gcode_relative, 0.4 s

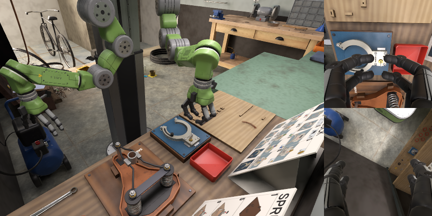R 70 -526 844, 0 0 -100, 87 50 0, 126, tips 18 -74 147, 18 74 147, -18 74 147, -18 -74 147. L 540 -87 925, 0 0 -100, 100 -2 0, 16, tips 19 17 133, 18 -15 132, -18 -15 132, -18 15 131. Base. Camera 838 -564 1365, -59 57 -58, 69 72 1

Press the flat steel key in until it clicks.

T1 G91 G1 X-0.1 Y0.3 Z0.2
T2 G91 G1 X-40.2 Y64.1 Z25.3 A0.0 B0.0 C0.0 S51.3
T2 M100 (thumb) 0.0 4.6 -0.8
T2 M100 (index) 0.0 -4.8 -0.1
T2 M100 (middle) 0.0 -4.4 -0.1
T2 M100 (ring) 0.0 4.4 -0.1
